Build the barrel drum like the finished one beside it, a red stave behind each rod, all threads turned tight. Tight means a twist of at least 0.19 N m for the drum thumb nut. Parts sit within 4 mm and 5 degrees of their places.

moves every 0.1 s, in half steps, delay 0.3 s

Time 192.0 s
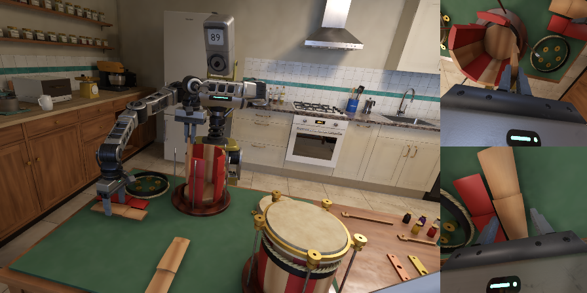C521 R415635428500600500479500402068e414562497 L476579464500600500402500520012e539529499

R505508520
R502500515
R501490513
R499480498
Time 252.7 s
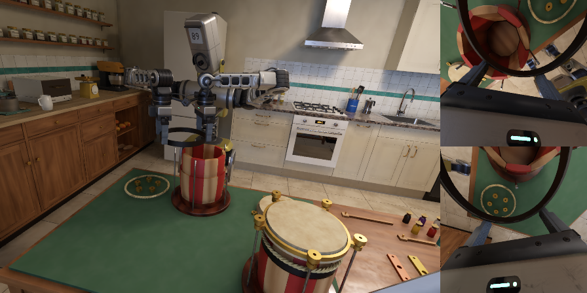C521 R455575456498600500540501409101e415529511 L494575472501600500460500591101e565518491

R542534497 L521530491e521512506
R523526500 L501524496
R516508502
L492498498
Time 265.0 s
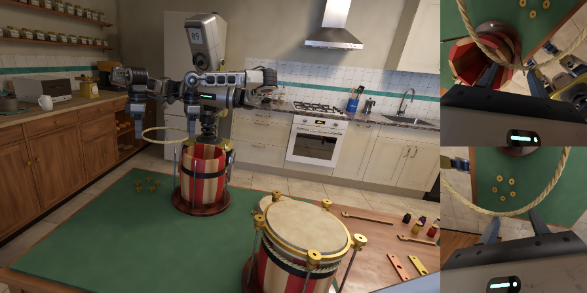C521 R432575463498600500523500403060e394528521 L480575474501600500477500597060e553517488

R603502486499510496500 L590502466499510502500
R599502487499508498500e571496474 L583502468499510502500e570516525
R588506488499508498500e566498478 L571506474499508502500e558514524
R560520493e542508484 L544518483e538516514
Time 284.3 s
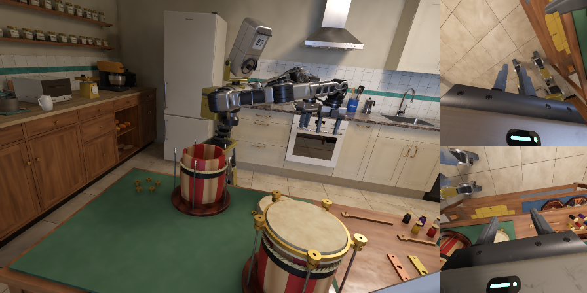C521 R627573506500600500599500483067e557528482 L611574535500600500410500456024e619515604

B500500417
B500500417
B500500418
B500500420
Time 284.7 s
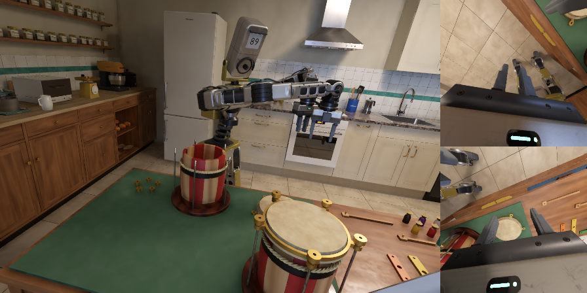C521 R607573481500600500592500461067e533528474 L599574513500600500402500478024e622515578

B500500422
B500500426
B500500431
B500500437
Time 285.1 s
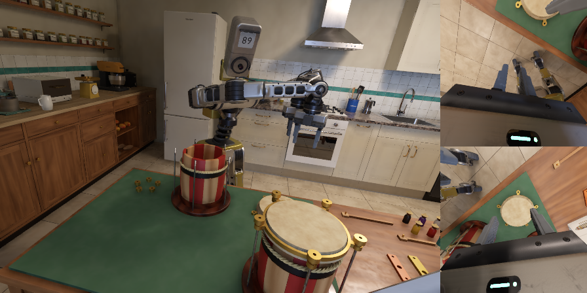C521 R582573461500600500580500440067e508528473 L581574494500600500400500502024e620515552

B500500444
B500500451
B500500459
R502498501 B500500467
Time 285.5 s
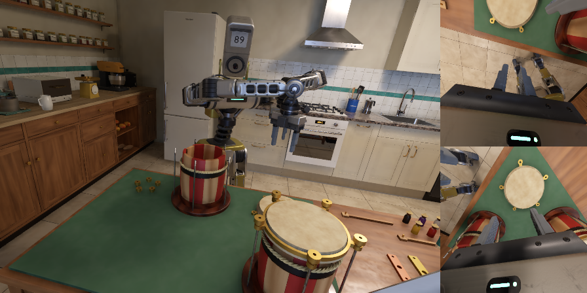C521 R558573450500600500566500425067e489528476 L564574482500600500402500522024e613515532

L502500501 B500500476
R502500501 B500500485
R504500501 L504500501 B500500493
L502500501
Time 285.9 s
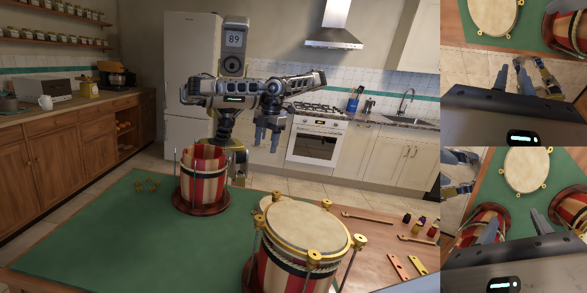C521 R543573446500600500557500418067e479527479 L553574477500600500406500533024e608515522

hold
hold
hold
R502524499500510500500 L500500500
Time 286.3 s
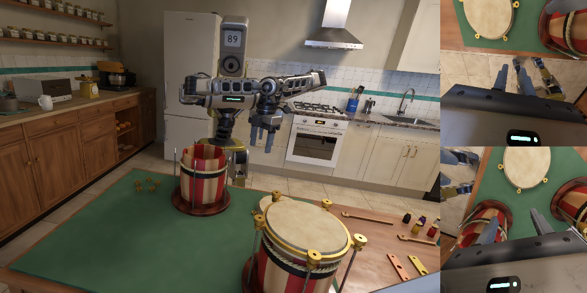C521 R541572445500600500555500417067e478527479 L551574476500600500406500535024e608515521

R507550496500520500503
R510564494500524500500
R510560494500524500500 L503504497500502500500
R509550496500520500500 L521518485500514500500
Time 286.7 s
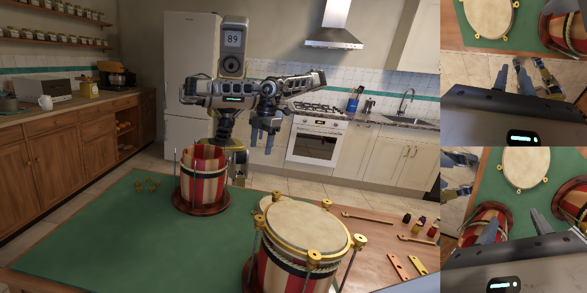C521 R542577445500600500549500413071e478530479 L551574476500600500406500535024e608515521

R507542496500516500500 L542534468500530500508
R510550494500518500500 L563550451500544500500
R510566492500526500505e510528501 L576558440500552500515
R512584493500532500500e518534501 L582560433500556500500
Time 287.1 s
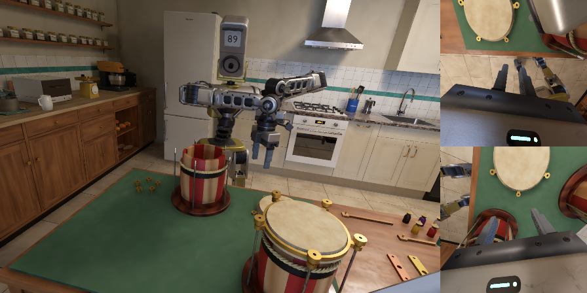C521 R544588444500600500536500407070e480536478 L555578473500600500411500545032e610518521

R512596493500536500500 L585558432500558500515
R510596494500534500500 L584562434498560499500
R505586497501528498500 L582566435498560499513e497546487
R502572499499516498500 L574568441499558498500e486542482
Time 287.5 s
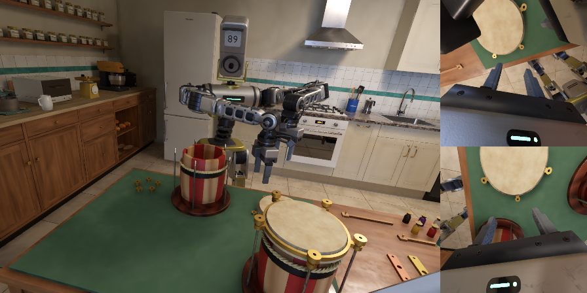C521 R546603443500600500518500402075e483541478 L570588462499600500431499572060e613526519

R500558500498506499500 L564566447499556498500
R500532500 L548558459498546499500
R500510500 L534548472498536499500
L524544480498530499500
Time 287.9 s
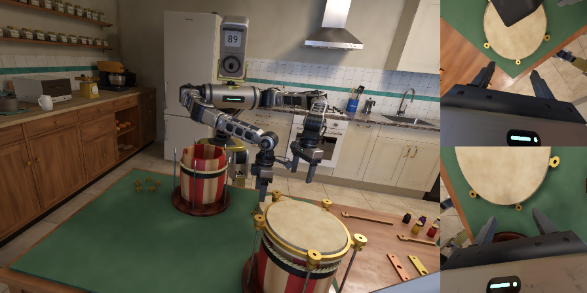C521 R547622442500600500500500400075e486553479 L589604448500600500472500596075e612539515

L519548482500528500500
L511556489500518500500
L503558495500508500500
L501538498
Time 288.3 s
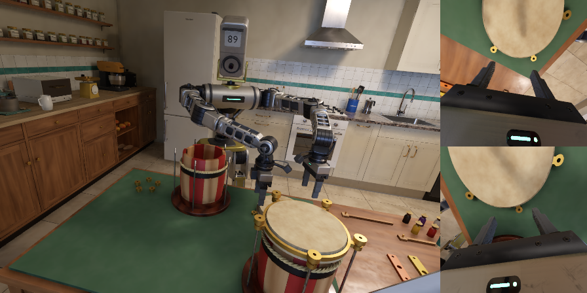C521 R547623442500600500500500400075e486554479 L595615443500600500496500600075e609547513

hold
L500498500498500499500
hold
hold
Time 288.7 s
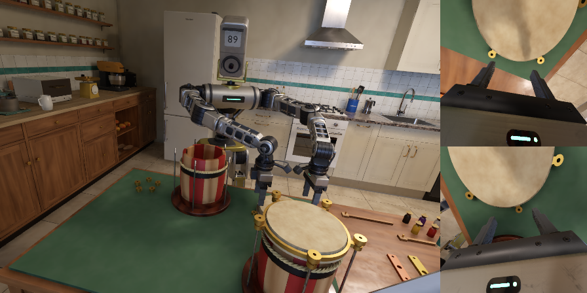C521 R547623442500600500501500400075e486554479 L596623442500600500499500600075e607552512

hold
R497476518500496500500
R496448538501490498500
R489424555501484498500e446446485 L500500500e500502500
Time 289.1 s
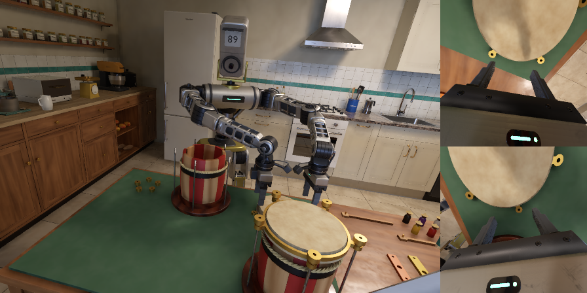C521 R547623442500600500500500400075e486554479 L596623442500600500500500600075e607552512

R483412564501480498500e441438488 Le499494498
R474406566499476498500e438440494
R466404565499474498495e436440499
R455406560501470498500
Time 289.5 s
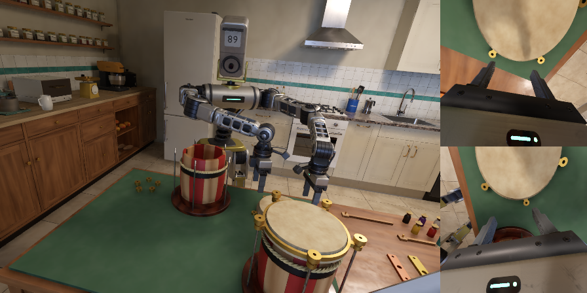C521 R545608452502600499511499401075e476544476 L596623442500600500499500600075e607551512

R446408556500468500497
R436418547500468500500
R431432540500468500500
R437452527502474501500
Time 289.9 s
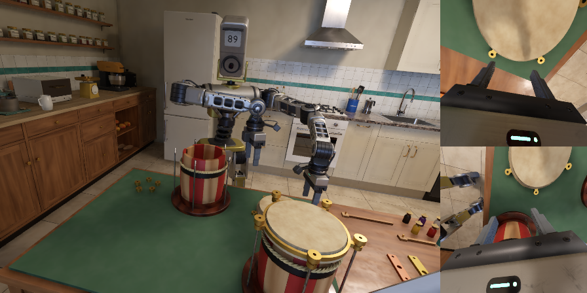C521 R535588465504600498532497405067e462532476 L596623442500600500499500600075e607551512

R448468517502478501497
R451476512501480502500
R444480510499480502496e448492517
R421484508499474502500e429498524
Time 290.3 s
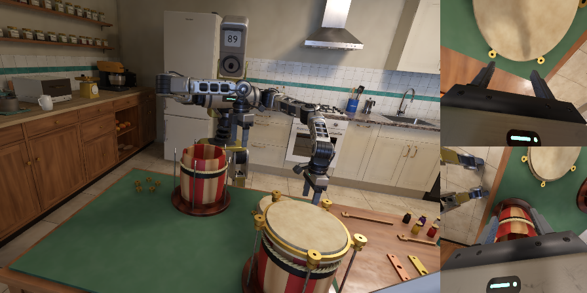C521 R523578471504600499548497412064e451528478 L596623442500600500499500600075e607551512

R400490508499468502500e410510534
R386500507501466502500e401520544
R381512503501464504500e401528552
R384524500501466504500e410532557
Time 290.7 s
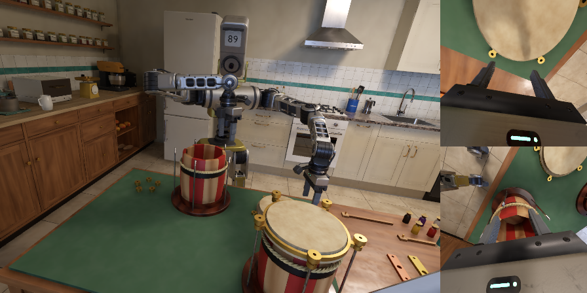C521 R506574472503600499565497424060e433528484 L596623442500600500499500600075e607551512

R391532498501470504497
R408532496501476504500
R430530498501482504500
R463536498499490502500
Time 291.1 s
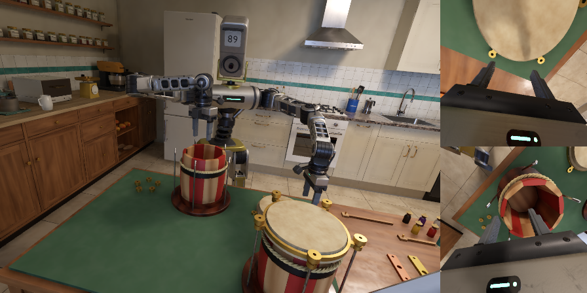C521 R481578472501600500582499442057e413535495 L596623442500600500499500600075e607551512

R487546501
R500552500
R501550498
R501544498500500500500
